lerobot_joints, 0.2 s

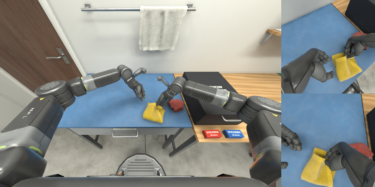R joints 69 43 -84 98 72 -66 88, 457 -121 222, -36 51 -78, 78 -30 -55, 0, tips 15 42 122, 21 55 126, 4 54 124, -12 49 122, -28 51 109. L joints 77 22 -86 79 89 -65 52, 477 -14 269, -56 -32 -76, -83 25 51, 36, tips 15 -21 124, 21 -73 125, 4 -73 125, -12 -73 122, -27 -75 109. Torso joints 341. Base. Head 0 48. Camera 78 -1 773, 66 0 -75, 0 -100 0
{"right_j1.pos": 68.8, "right_j2.pos": 43.3, "right_j3.pos": -84.1, "right_j4.pos": 97.9, "right_j5.pos": 71.8, "right_j6.pos": -66.2, "right_j7.pos": 87.8, "right_grip.pos": 0, "right_thumb_x.pos": 15.0, "right_thumb_y.pos": 42.5, "right_thumb_z.pos": 122.4, "right_index_x.pos": 21.5, "right_index_y.pos": 55.1, "right_index_z.pos": 125.7, "right_middle_x.pos": 3.9, "right_middle_y.pos": 53.9, "right_middle_z.pos": 123.9, "right_ring_x.pos": -12.3, "right_ring_y.pos": 49.5, "right_ring_z.pos": 121.6, "right_little_x.pos": -27.5, "right_little_y.pos": 51.2, "right_little_z.pos": 108.8, "left_j1.pos": 76.5, "left_j2.pos": 22.2, "left_j3.pos": -85.7, "left_j4.pos": 78.6, "left_j5.pos": 89.0, "left_j6.pos": -65.0, "left_j7.pos": 52.3, "left_grip.pos": 38, "left_thumb_x.pos": 15.2, "left_thumb_y.pos": -21.5, "left_thumb_z.pos": 124.1, "left_index_x.pos": 20.8, "left_index_y.pos": -72.7, "left_index_z.pos": 125.4, "left_middle_x.pos": 3.8, "left_middle_y.pos": -72.7, "left_middle_z.pos": 125.2, "left_ring_x.pos": -12.3, "left_ring_y.pos": -73.5, "left_ring_z.pos": 121.9, "left_little_x.pos": -27.4, "left_little_y.pos": -74.9, "left_little_z.pos": 109.4, "t1.pos": 341.4, "forward.pos": 0.0, "left.pos": 0.0, "turn_left.pos": 0.0, "pan.pos": -0.1, "tilt.pos": 48.0}

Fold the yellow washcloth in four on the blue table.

{"right_j1.pos": 69.8, "right_j2.pos": 41.6, "right_j3.pos": -84.7, "right_j4.pos": 94.0, "right_j5.pos": 74.3, "right_j6.pos": -68.9, "right_j7.pos": 82.4, "right_grip.pos": 0, "right_thumb_x.pos": 16.3, "right_thumb_y.pos": 53.8, "right_thumb_z.pos": 117.8, "right_index_x.pos": 20.4, "right_index_y.pos": 44.9, "right_index_z.pos": 121.7, "right_middle_x.pos": 4.2, "right_middle_y.pos": 52.3, "right_middle_z.pos": 122.9, "right_ring_x.pos": -12.3, "right_ring_y.pos": 49.4, "right_ring_z.pos": 121.6, "right_little_x.pos": -27.6, "right_little_y.pos": 51.1, "right_little_z.pos": 108.8, "left_j1.pos": 76.5, "left_j2.pos": 22.2, "left_j3.pos": -85.7, "left_j4.pos": 78.6, "left_j5.pos": 89.0, "left_j6.pos": -65.0, "left_j7.pos": 52.3, "left_grip.pos": 38, "left_thumb_x.pos": 15.3, "left_thumb_y.pos": -21.3, "left_thumb_z.pos": 124.1, "left_index_x.pos": 20.8, "left_index_y.pos": -72.9, "left_index_z.pos": 125.4, "left_middle_x.pos": 3.8, "left_middle_y.pos": -72.6, "left_middle_z.pos": 125.2, "left_ring_x.pos": -12.4, "left_ring_y.pos": -73.3, "left_ring_z.pos": 121.9, "left_little_x.pos": -27.6, "left_little_y.pos": -75.0, "left_little_z.pos": 109.6, "t1.pos": 341.4, "forward.pos": 0.0, "left.pos": -0.1, "turn_left.pos": 0.0, "pan.pos": -0.1, "tilt.pos": 48.0}
